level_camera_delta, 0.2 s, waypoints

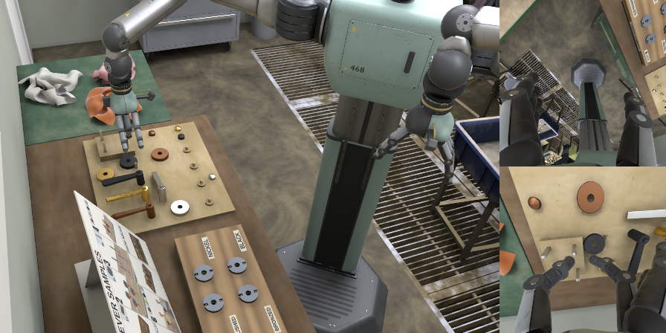R -314 1047 1265, 2 100 -6, 35 -7 -93, 22, tips 0 -22 145, 23 103 129, 0 18 147, -23 99 132. L 401 732 830, 0 100 0, -95 0 31, 126, tips 0 76 145, 23 -74 147, 0 -74 147, -23 -74 147. Base. Camera 1160, 4 68 73, 100 -6 0

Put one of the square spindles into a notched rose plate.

R492509514499500500499t500501499i500500501m500501500r500503497 L500500500500500500500 B500500500
